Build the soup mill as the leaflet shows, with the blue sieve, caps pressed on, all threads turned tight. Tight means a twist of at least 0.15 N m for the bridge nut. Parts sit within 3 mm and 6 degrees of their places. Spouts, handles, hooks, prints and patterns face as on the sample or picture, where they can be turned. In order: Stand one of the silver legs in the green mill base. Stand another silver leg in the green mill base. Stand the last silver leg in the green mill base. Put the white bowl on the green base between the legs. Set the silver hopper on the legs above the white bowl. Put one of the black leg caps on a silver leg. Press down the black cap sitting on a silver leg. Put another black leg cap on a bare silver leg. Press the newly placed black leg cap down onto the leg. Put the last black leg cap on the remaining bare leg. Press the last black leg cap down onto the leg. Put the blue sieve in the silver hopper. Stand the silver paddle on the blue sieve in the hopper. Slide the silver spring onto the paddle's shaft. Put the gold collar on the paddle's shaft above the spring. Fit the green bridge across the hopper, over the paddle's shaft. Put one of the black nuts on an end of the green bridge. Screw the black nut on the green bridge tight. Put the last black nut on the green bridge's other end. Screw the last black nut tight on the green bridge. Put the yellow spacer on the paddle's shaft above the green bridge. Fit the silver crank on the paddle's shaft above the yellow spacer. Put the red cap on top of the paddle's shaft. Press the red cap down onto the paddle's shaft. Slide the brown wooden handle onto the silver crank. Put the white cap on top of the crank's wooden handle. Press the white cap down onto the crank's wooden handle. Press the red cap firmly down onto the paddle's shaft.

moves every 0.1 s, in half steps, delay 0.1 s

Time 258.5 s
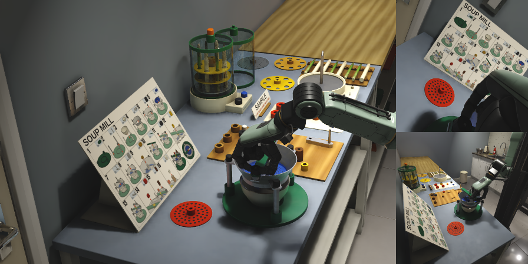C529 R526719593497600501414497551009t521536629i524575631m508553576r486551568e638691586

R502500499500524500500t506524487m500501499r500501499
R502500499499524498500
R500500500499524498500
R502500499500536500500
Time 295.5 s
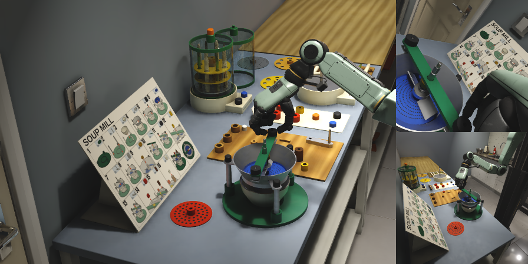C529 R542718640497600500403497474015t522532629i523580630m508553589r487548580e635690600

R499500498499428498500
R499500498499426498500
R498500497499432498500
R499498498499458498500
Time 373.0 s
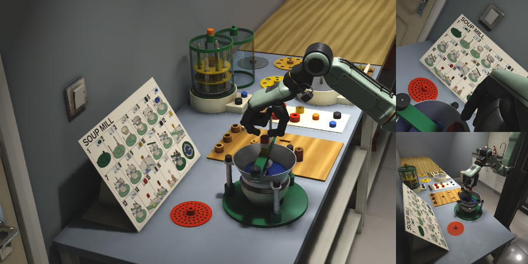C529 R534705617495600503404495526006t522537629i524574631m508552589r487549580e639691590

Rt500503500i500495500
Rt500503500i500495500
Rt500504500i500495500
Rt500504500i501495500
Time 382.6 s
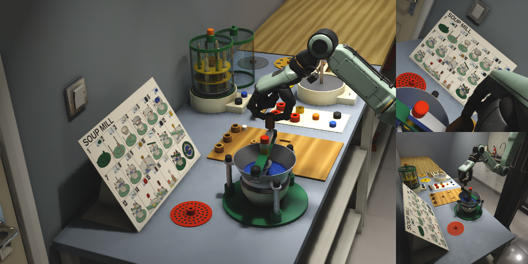C529 R540703632494600498404494526010t523535629i524575631m508554576r486552568e638691594

R500514500
hold
hold
hold
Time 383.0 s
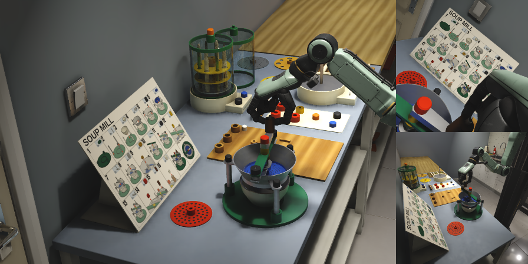C529 R540706632494600498404494526010t523535629i524575631m508554576r486552568e640691593

Rt500502499i501496498
Rt499500500i500499500
Rt500499500i500501500
R500498500
R500488500t500499500i500501500
R500474500t500498500
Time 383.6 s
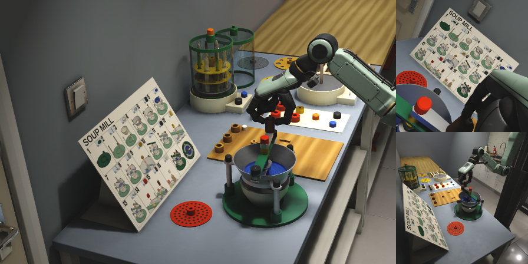C529 R540705632494600498404494526012t523534629i523577631m508554576r486552568e640691593

R498462511500504500500t500494500i499505499m500500501r500500501
R497462527500508500500t500492501i499509499m500499506r500498505
R492490557500514500500t500496499i499507499m500498509r500497508
R486522584499520498500t500500499i500503500m500498509r500497508
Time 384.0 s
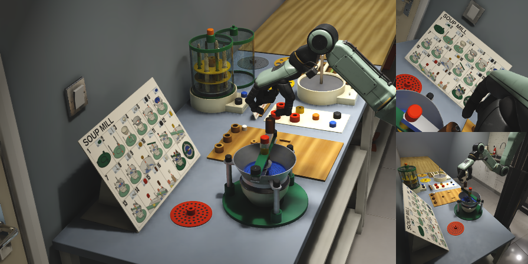C529 R539698635493600499405494529020t523528629i523581631m508554578r486551569e636690596

R486540594500522497500t500502499m500500507r500499506
R487544595502522499500i500499500m500500505r500500504
R487546593503524500500
R486548591503524500500
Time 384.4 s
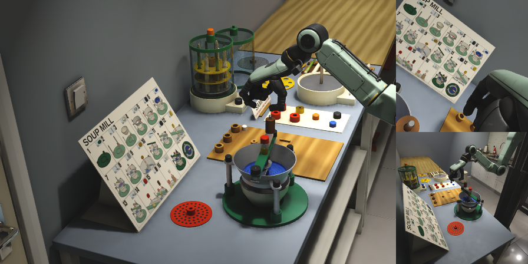C529 R537705655494600499410496544021t522528628i523584630m508552588r486548578e631689602

R486548591502524499500r500500501
R486550591502524499500
R486552591503522500500
R488552590504522499500
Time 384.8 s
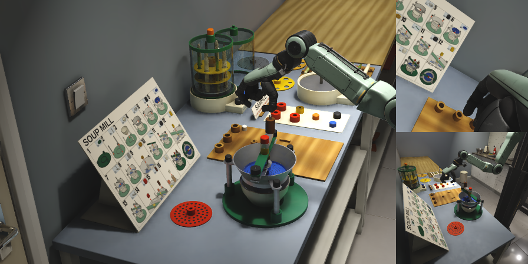C529 R534716675495600500420497559020t522528628i523584630m508552589r486549580e626686608

R488552587503524500500
R488554587503524500500
R487556585504524499500
R488554583504522499500
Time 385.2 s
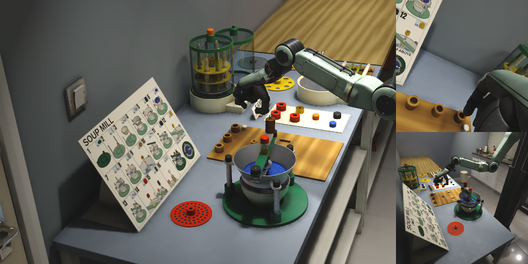C529 R531728695496600501431497572020t522528628i523584630m508552589r486549580e620682617

R489550574503520500500
R489546564503518500500
R491544556502516499500
R494544546502516499500
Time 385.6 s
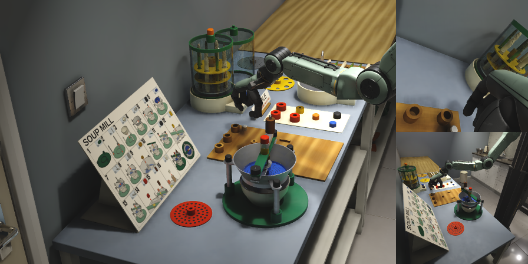C529 R529739712497600502443497582020t522528628i523584630m508552589r486549580e611674628

R494540536503514500500
R497524520
hold
hold
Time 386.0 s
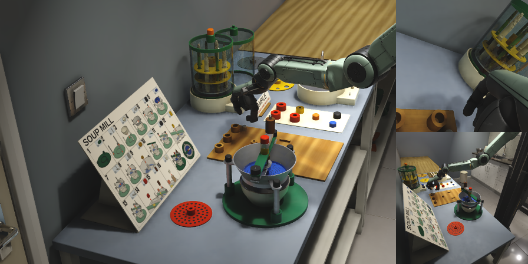C529 R528747720498600502451497587020t522528628i523584630m508552589r486549580e605667635

hold
hold
hold
R500506500
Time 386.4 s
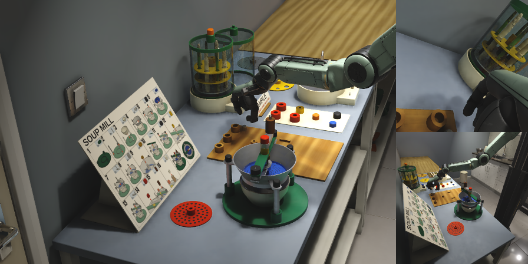C529 R528747720498600503451496587020t522528628i523584630m508552589r486549580e605667635

R500516500e500516500
R500526500e502530499
R502526499e502530499
R500512500e502514499
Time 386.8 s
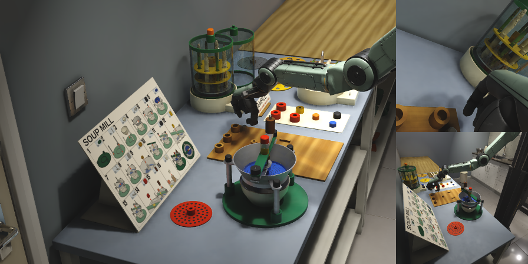C529 R528750720498600503451496587020t522528628i523584630m508552589r486549580e605670635

hold
hold
hold
hold
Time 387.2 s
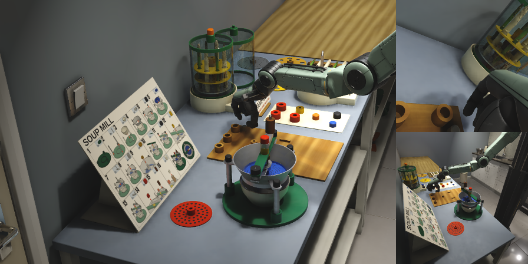C529 R528752720498600503451496587020t522528628i523584630m508552589r486549580e605672635

R500510500t500501500i500499500
R500520500t500505500i501495500
R500524500
R500522500i501495500
